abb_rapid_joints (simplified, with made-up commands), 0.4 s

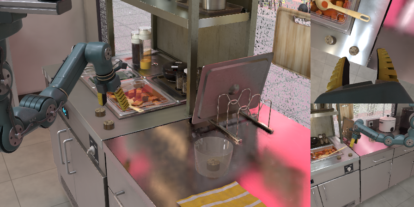R joints -84 8 64 43 -2 -98 8, 122 518 111, 7 29 -95, 97 -24 0, 74. Torso joints 299. Base. Camera 621 -762 753, -24 88 -42, 97 25 -1
MoveAbsJ [-84.2,8.4,64.2,42.8,-2.3,-98.1,7.5], v10, fine, tool0;
g_MoveTo 74.4;
Set_torso [299.1];
Set_base [0.0,0.0,0.0];

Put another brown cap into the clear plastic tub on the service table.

MoveAbsJ [-88.2,10.4,58.4,39.9,-2.0,-91.0,7.4], v200, fine, tool0;
g_MoveTo 74.0;
Set_base [-0.2,0.2,0.0];
